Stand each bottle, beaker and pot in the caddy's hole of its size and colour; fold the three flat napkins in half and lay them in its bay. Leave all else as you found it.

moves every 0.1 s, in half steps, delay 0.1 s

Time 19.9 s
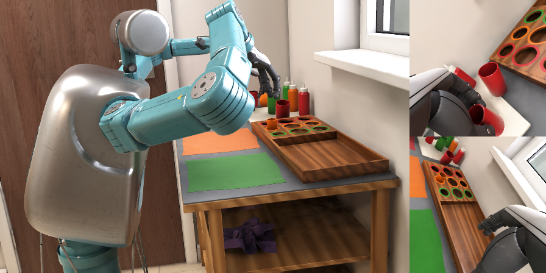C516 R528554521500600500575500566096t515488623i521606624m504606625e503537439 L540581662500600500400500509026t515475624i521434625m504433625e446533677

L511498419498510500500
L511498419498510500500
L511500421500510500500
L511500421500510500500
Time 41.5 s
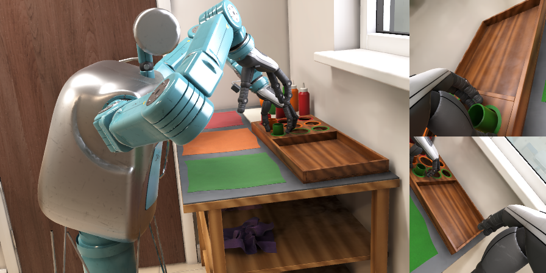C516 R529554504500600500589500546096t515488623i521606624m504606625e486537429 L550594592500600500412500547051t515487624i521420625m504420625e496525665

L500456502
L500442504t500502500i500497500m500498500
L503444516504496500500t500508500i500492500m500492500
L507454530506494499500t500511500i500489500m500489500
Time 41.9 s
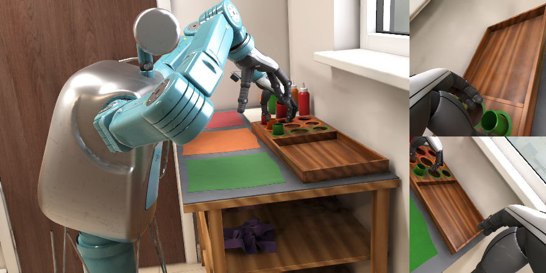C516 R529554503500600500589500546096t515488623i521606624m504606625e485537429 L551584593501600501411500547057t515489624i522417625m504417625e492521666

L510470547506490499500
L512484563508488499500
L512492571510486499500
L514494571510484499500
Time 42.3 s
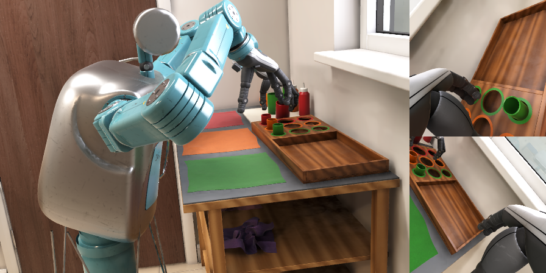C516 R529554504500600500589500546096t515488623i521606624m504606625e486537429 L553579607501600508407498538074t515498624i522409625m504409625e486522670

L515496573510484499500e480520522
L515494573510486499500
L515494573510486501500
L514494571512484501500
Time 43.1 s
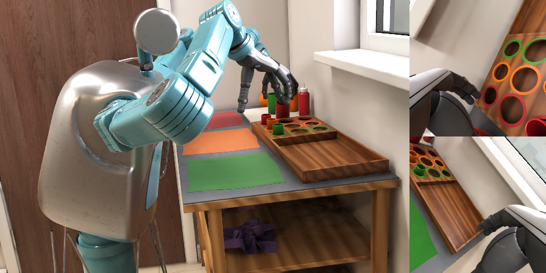C516 R529554503500600500589500546096t515488623i521606624m504606625e486537429 L560577639498598522401495516074t515498624i522409625m504409625e479528677

L524516562506492499500
L525524554
L521522538
L514516523
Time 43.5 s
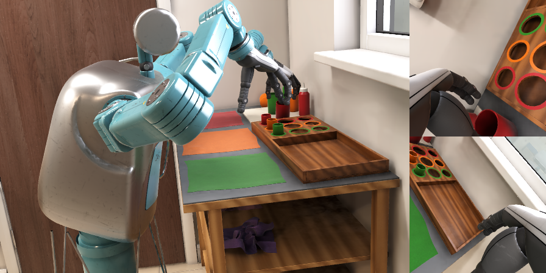C516 R529554504500600500589500546096t515488623i521606624m504606625e486537429 L564581649498597523401494514074t515498624i522409625m504409625e479531678

L507508511
hold
hold
hold
L500504500
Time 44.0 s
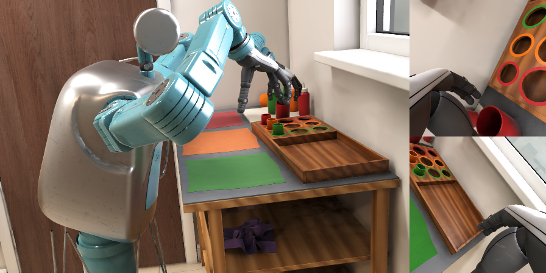C516 R529554503500600500589500546096t515488623i521606624m504606625e486537429 L565582650498597523401495514074t515498624i522409625m504409625e479532678

L500510502
L498520504
L499528506500498500500
L499532506
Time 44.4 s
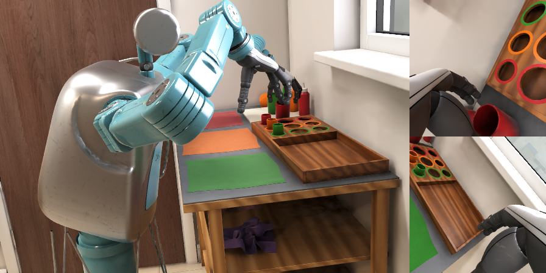C516 R529554504500600500589500546096t515488623i521606624m504606625e486537429 L565586651498597523401495513074t515498624i522409625m504409625e479533679

L501532506
L498526504
L500516504
L500506502
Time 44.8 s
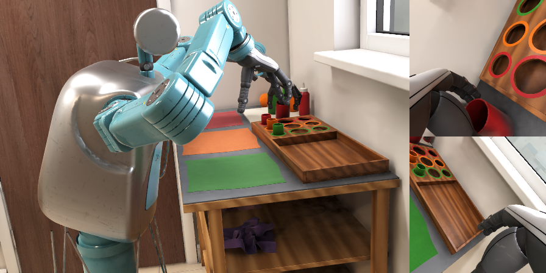C516 R529554504500600500589500546096t515488623i521606624m504606625e486537429 L565591652498597523401495513074t515498624i522409625m504409625e479535680

hold
Lt500496500i500504500m500503500
Lt500494500i500506500m500505500
Lt500494500i500506500m500505500
Lt500494500i500506500m500505500
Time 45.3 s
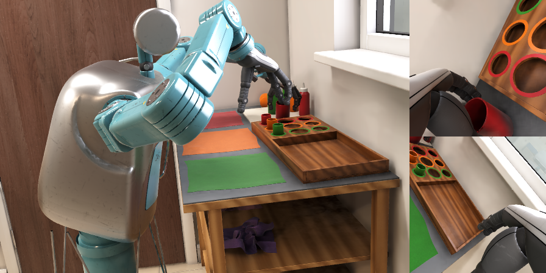C516 R529554503500600500589500546096t515488623i521606624m504606625e486537429 L565591652498597523401495513066t515494624i522413625m504412625e479535680

Lt500495500i500506500m500505500
Lt500495500i500505500m500505500
Lt500496500i500505500m500505500
Lt500496500i500505500m500505500
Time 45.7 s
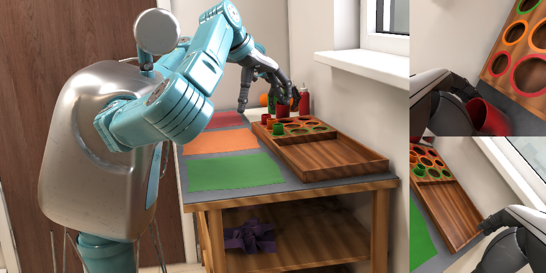C516 R529554503500600500589500546096t515488623i521606624m504606625e486537429 L565591652498597523401495513054t515488624i521420625m504418625e479535680

Lt500496500i500505500m500505500
Lt500496500i500505500m500505500
Lt500501500i500499500m500505500
Lt500496500i500502500m499500500
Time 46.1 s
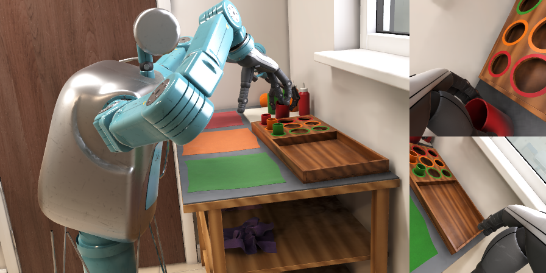C516 R529554503500600500589500546096t515488623i521606624m504606625e486537429 L565591652498597523401495513047t515486624i522424625m505423625e479535680

Lt501488499i499506499m500501499
Lt501481497i499511498m500503499
Lt501482497i499511498m500506499
Lt501482497i500513498m500508499
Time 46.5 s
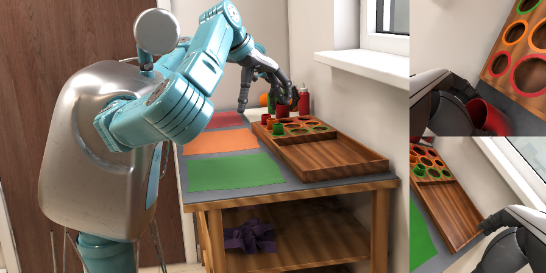C516 R529554503500600500589500546096t515488623i521606624m504606625e486537429 L565591652498597523401495513044t515483624i521425625m504423625e479535680

Lt501482497
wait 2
L500492500498500500500
L500482500496502498500
L500464500492504499500e489508507
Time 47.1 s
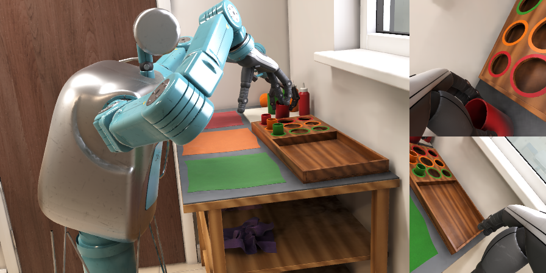C516 R529554503500600500589500546096t515488623i521606624m504606625e486537429 L565590652498597523401495513044t515483624i522425625m504424625e478535680

L498450502488504499500
L498448498486504501500
L499450490488506499500
L500464474490506499500
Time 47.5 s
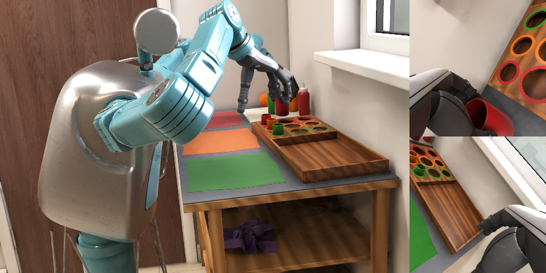C516 R529554504500600500589500546096t515488623i521606624m504606625e485537429 L565580651499599514401497517044t515483624i522425625m504424625e476536681

L496480458490504501500
L495492446490504501500
L495498442490504499500
L495500440490504499500
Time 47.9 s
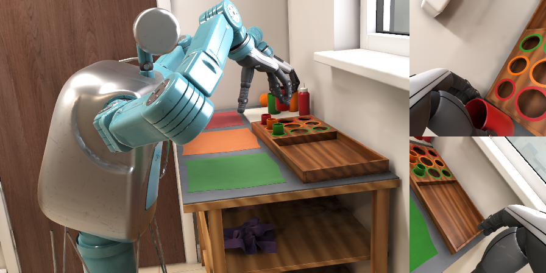C516 R529554503500600500589500546096t515488623i521606624m504606625e485537429 L564576642500600507402498520044t515483624i522425625m504424625e478533679

L495502442492504499500
L496510452492504501500
L497518466494502501500
L498520480
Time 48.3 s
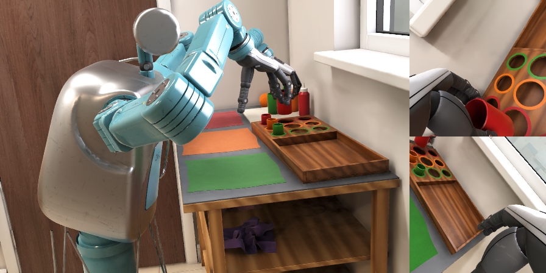C516 R529554503500600500589500546096t515488623i521606624m504606625e485537429 L563578630500600501403500523044t515483624i522425625m504424625e480531678

L499516492
hold
L500504500
hold
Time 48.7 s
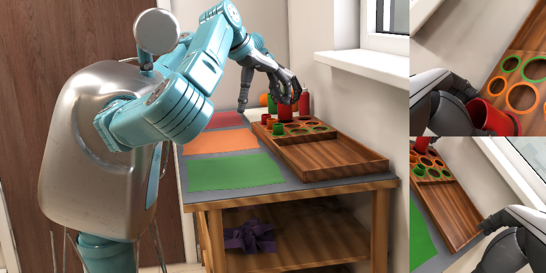C516 R529554504500600500589500546096t515488623i521606624m504606625e485537429 L563581629500600501403500523044t515483624i522425625m504424625e480531678

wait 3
L500500500
L500504500
L500506500t500481497i499512498m501507498
L500506498498500500500
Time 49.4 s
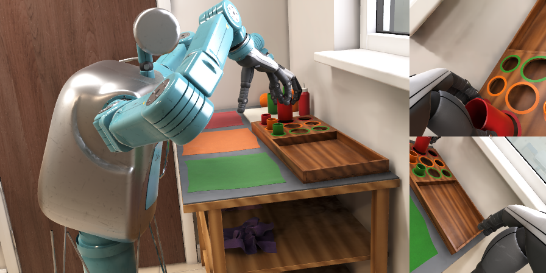C516 R529554503500600500589500546096t515488623i521606624m504606625e485537429 L563581629500600501403500523044t515483624i522425625m504424625e480531678

L502504498
L500504500
L500504500
L500506500
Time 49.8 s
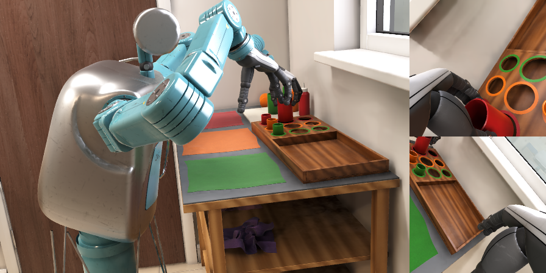C516 R529554503500600500589500546096t515488623i521606624m504606625e485537429 L563582628500600500403500523044t514484624i522426625m505424625e480532678

L500510500
L500512500
L500512500
L500510500
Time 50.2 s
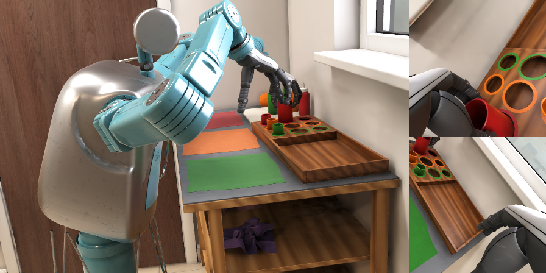C516 R529554503500600500589500546096t515488623i521606624m504606625e485537429 L563584628500600500403500523044t514484624i522426625m505424625e481532678

L500510500
L500512500
L500512500
L500512500
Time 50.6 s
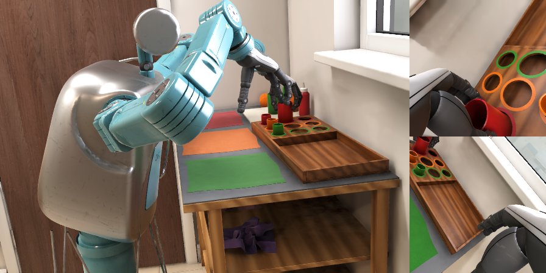C516 R529554503500600500589500546096t515488623i521606624m504606625e485537429 L563587628500600500403500523044t514484624i522426625m505424625e481533678

L500512500
L500512500
L500510500
L500510500
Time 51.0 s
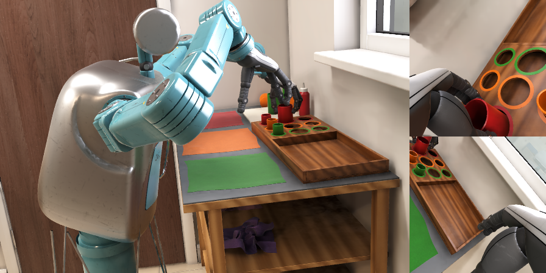C516 R529554503500600500589500546096t515488623i521606624m504606625e485537429 L563589628500600500403500523044t514484624i522426625m505424625e481534678

L500508500t502481496
L500500500
hold
hold
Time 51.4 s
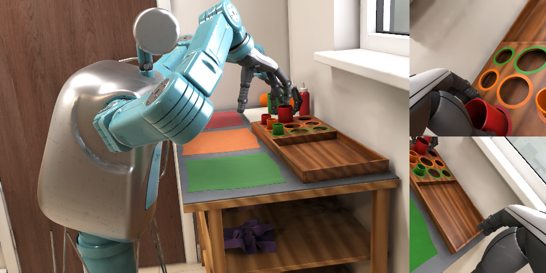C516 R529554504500600500589500546096t515488623i521606624m504606625e485537429 L563590628500600500403500523044t514484624i521426625m505424625e481534678

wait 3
Lt502483497i499511498m500506498
Lt501492499i500505499m500503499
Lt500501500i500499500m500499500
hold
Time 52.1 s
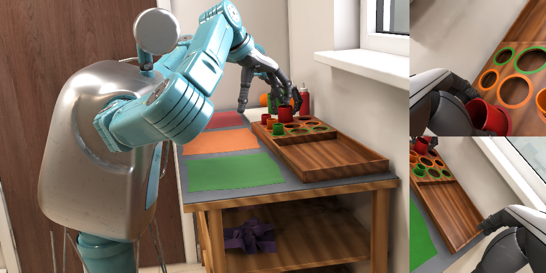C516 R529554503500600500589500546096t515488623i521606624m504606625e485537429 L563590628500600500403500523048t515486624i522423625m504422625e481534678

Lt500501500i500498500m500498500
Lt500502500i500498500m500498500
Lt500504500i500496500m500496500
Lt500508500i500490500m500492500
Lt500506500
Lt500503500i500495500
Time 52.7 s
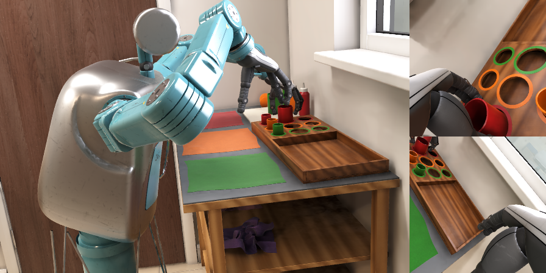C516 R529554503500600500589500546096t515488623i521606624m504606625e485537429 L563590628500600500403500523062t515492624i522415626m504415625e481534678

hold
hold
L500490500
L500476500
L500452500
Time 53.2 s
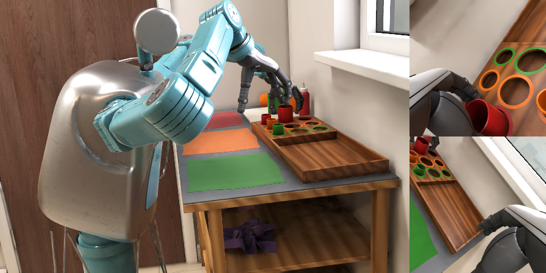C516 R529554504500600500589500546096t515488623i521606624m504606625e485537429 L563588628500600500403500523064t515493624i522414626m504414625e481533678

L498438504502500500500
L493438517
L491450533504498498500t500502500i499497500m500498500
L486466551508498497500t500504500i499496500m500496500
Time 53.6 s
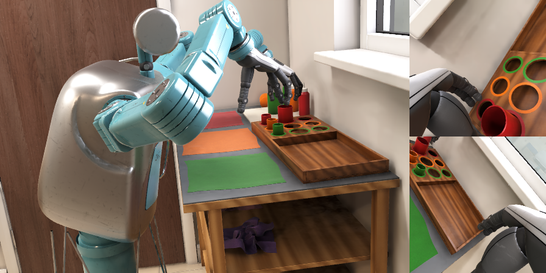C516 R529554503500600500589500546096t515488623i521606624m504606625e485537429 L562575632501600501403501523065t515493624i521414626m504413625e478531678

L482480566510498499500
L478488574510496499500i500498500
L479492576510496499500
L479492576512496499500
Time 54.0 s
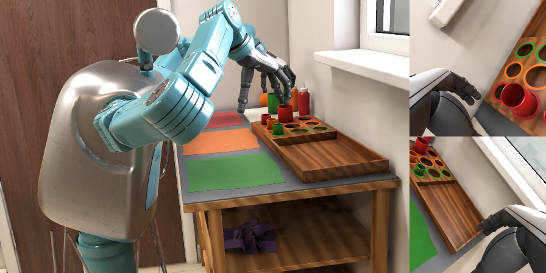C516 R529554504500600500589500546096t515488623i521606624m504606625e485537429 L558572647502600508402501521071t515496624i521410626m504410625e470538683

L479492576512496499500
L479490576510496499500
L479490576510496499500
L479492576512496499500
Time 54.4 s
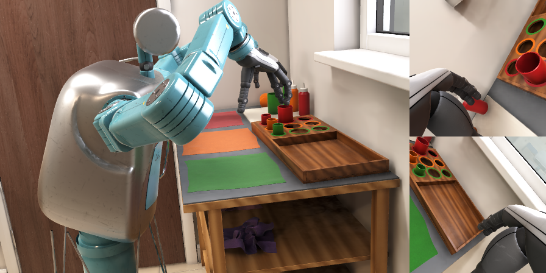C516 R529554504500600500589500546096t515488623i521606624m504606625e485537429 L553570664503599515402500518072t515496624i521410626m504410625e465547686

L481492576512496499500
L485496576512496499500
L489502575512496499500
L496514573510496499500
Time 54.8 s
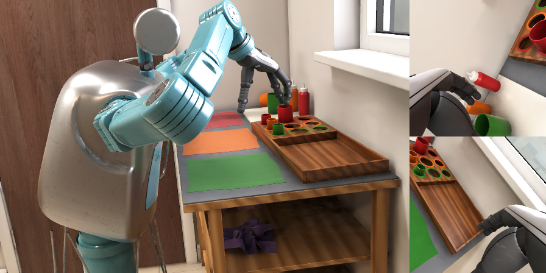C516 R529554503500600500589500546096t515488623i521606624m504606625e485537429 L550569680504597523401500515072t515496624i521410626m504410625e462555687

L506524572510496499500
L512530571510496499500
L514532571510496499500
L514534571510498499500
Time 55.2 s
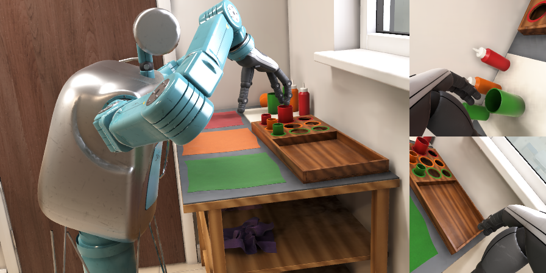C516 R529554503500600500589500546096t515488623i521606624m504606625e485537429 L552575696504595530401500513072t515496624i521410626m504410625e461558687

L514536571510498499500
L514534571510496497500
L516534571510496497500
L516534569510498499500
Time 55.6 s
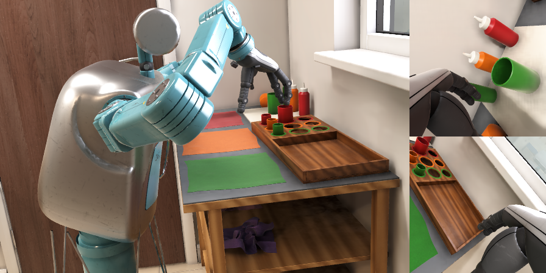C516 R529554503500600500589500546096t515488623i521606624m504606625e485537429 L555582711504593536401500511072t515496624i521410626m504410625e462558687

L514530565510498499500
L510522549
L507514530504498498500
L503506514
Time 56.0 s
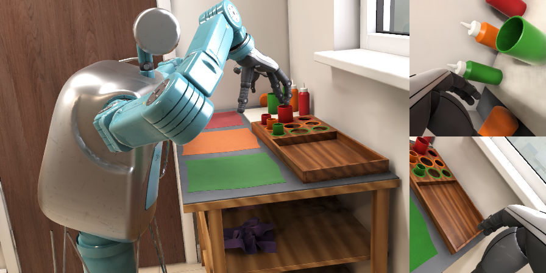C516 R529554504500600500589500546096t515488623i521606624m504606625e485537429 L557587722504591540400500509072t515496624i521410626m504410625e464554687

hold
hold
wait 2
L502504502
L504510504
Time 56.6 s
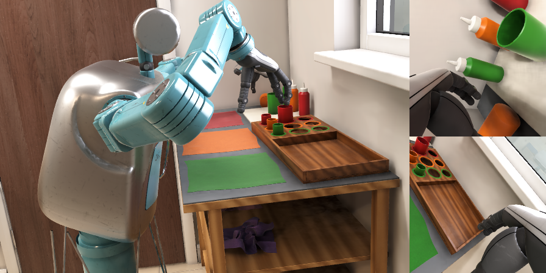C516 R529554503500600500589500546096t515488623i521606624m504606625e485537429 L557588723504591541400501509072t515496624i521410626m504410625e464553687

L505522508
L505530512
L505534516500500502500
L505536516
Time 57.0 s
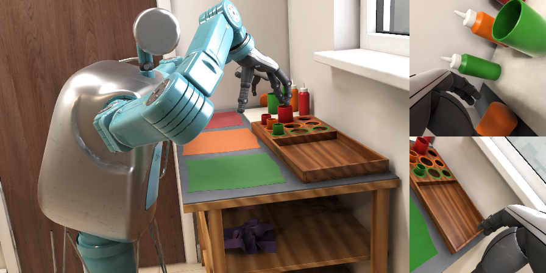C516 R529554504500600500589500546096t515488623i521606624m504606625e485537429 L558593725504591541400500509072t515496624i521410626m504410625e465552686

L503536516
L501534516
L501526512
L501516506
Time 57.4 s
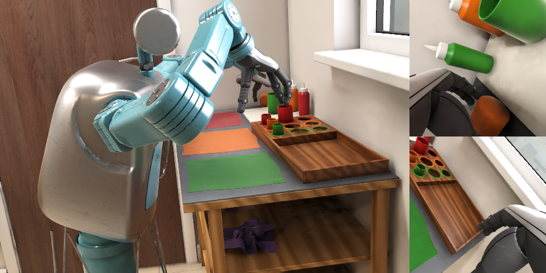C516 R529554504500600500589500546096t515488623i521606624m504606625e485537429 L559600728503591541400500509072t515496624i521410626m504410625e468551686

L500506502
hold
hold
Lt500497500i500502500m500503500
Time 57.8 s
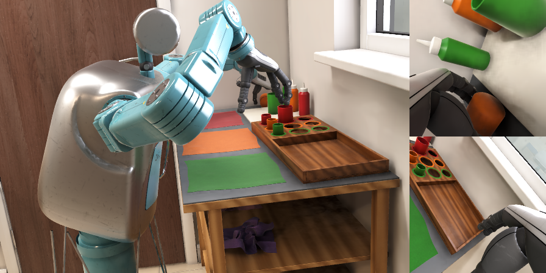C516 R529554503500600500589500546096t515488623i521606624m504606625e485537429 L559601728503591541400500509071t515496624i521410626m504410625e468551686

Lt500495500i500504500m500505500
Lt500495500m500505500
Lt500495500i500504500m500505500
Lt500495500i500504500m500505500
Li500504500m500505500
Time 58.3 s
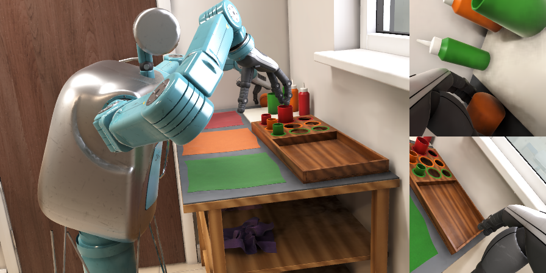C516 R529554503500600500589500546096t515488623i521606624m504606625e485537429 L559601728503591541400500509059t515490624i521415626m504417625e468551686

Lt500496500i500504500m500505500
Lt500496500i500505500m500505500
Lt500496500i500505500m500505500
Lt500496500i500505500m500505500
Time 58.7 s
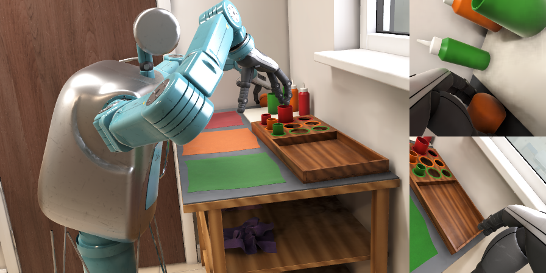C516 R529554503500600500589500546096t515488623i521606624m504606625e485537429 L559601728503591541400500509050t515486624i521420626m504422625e468551686

Lt500501500i500505500m500499500
Li500506500
Lt500497500i500502500m500502500
Lt501488499i500505499m500505499
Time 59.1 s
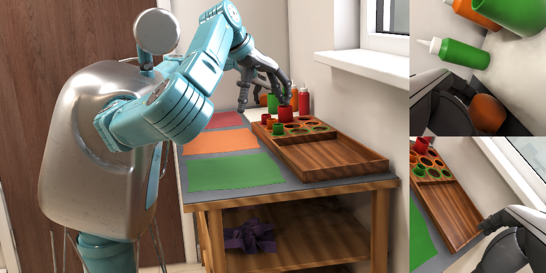C516 R529554503500600500589500546096t515488623i521606624m504606625e485537429 L559601728503591541400500509049t515488624i521425626m504422625e468551686

Lt501480497i500509498m500507499
Lt501480497i500511498
Lt501480496i500513497m500508498
hold
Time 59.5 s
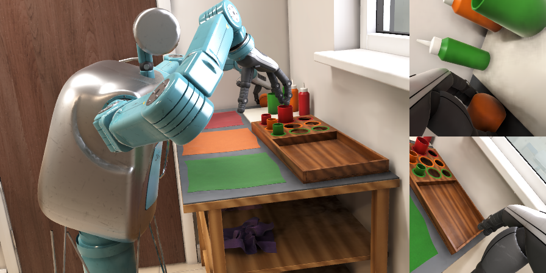C516 R529554503500600500589500546096t515488623i521606624m504606625e485537429 L559601728503591541400500509045t515484624i521425626m504423625e468551686

hold
L500490498i499512498
L499478494
L495460488
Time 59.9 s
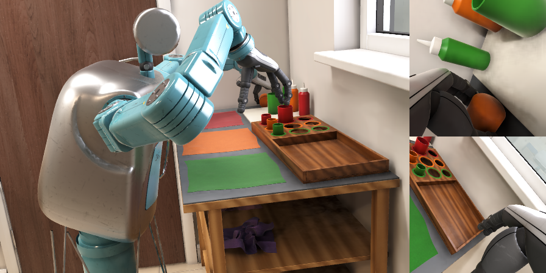C516 R529554504500600500589500546096t515488623i521606624m504606625e485537429 L559600728503591541400500509045t515484624i521425625m504424625e467551686

L490446481
L482444474500498500500
L473452466500494500500
L459468464500490500500e470564505
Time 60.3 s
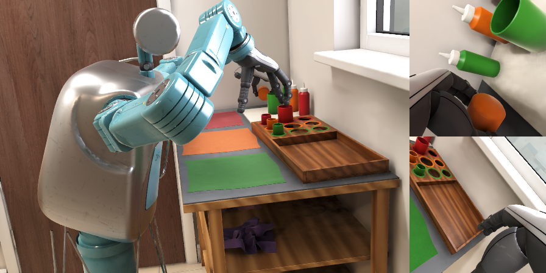C516 R529554503500600500589500546096t515488623i521606624m504606625e485537429 L556589724503591541400500508045t515484624i521425625m504424625e463557687

L448480462500486500500
L440486461500482502500
L440484459500482502500
L442486459500482502500
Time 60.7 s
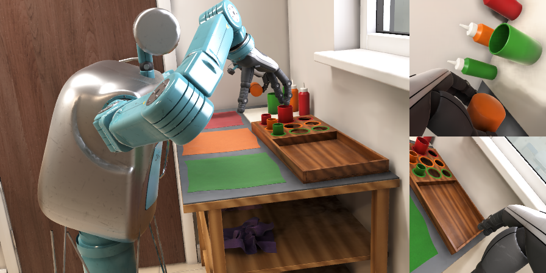C516 R529554504500600500589500546096t515488623i521606624m504606625e485537429 L545585715499591541400500498045t515484624i521425625m504424625e456571686

L448490456500482500500
L465496449500480502500
L487502441500478502500
L504506433500476502500
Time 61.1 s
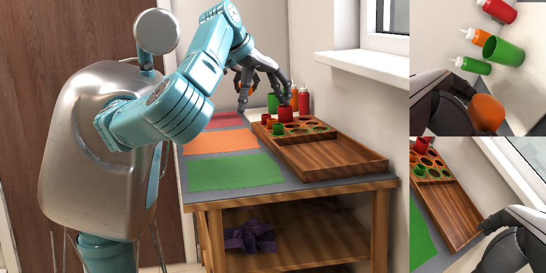C516 R529554504500600500589500546096t515488623i521606624m504606625e485537429 L535583704493591541402501482045t515484624i521425625m504424625e454576685

L512508429500474502500
L516510428498474502500
L518510428498474500500
L518510428498474500500
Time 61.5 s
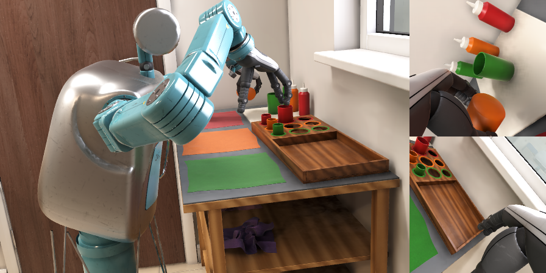C516 R529554503500600500589500546096t515488623i521606624m504606625e486537429 L538584691485591539406500465045t515484624i521425625m504424625e459564687

L516510430500476500500
L516518436500480500500
L519528442498484500500
L522540450498490498500e548446480
